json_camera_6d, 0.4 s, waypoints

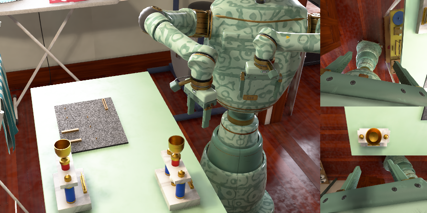R 121 34 1392, -2 82 57, -51 -50 70, 71. L 350 -44 1556, -1 82 58, -100 -4 3, 110. Base. Camera 1139, 1 -82 -58
{"right": {"position": [0.121, 0.034, 1.392], "rotation": [-0.863, 0.276, -0.423, -0.505, -0.503, 0.701], "gripper": 0.071}, "left": {"position": [0.350, -0.044, 1.556], "rotation": [-0.049, 0.576, -0.816, -0.999, -0.040, 0.031], "gripper": 0.110}, "base": [0.000, 0.000, 0.000]}

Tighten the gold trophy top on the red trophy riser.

{"done": true}
